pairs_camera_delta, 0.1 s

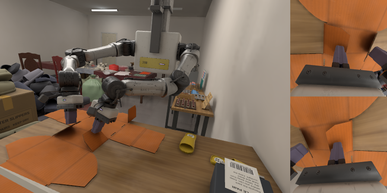R -308 101 611, 7 100 -3, -92 7 38, 0. L -185 124 564, -40 91 14, -86 -42 30, 0. Base. Camera 351, 8 -95 -30

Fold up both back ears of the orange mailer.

R: position x=+8 y=+18 z=+2 rotation rx=+0.0 ry=-0.1 rz=+0.0 grip=+1 | L: position x=-10 y=+15 z=+8 rotation rx=-0.1 ry=+0.0 rz=+0.1 | base forward=+0 left=+0 turn_left=+0.0
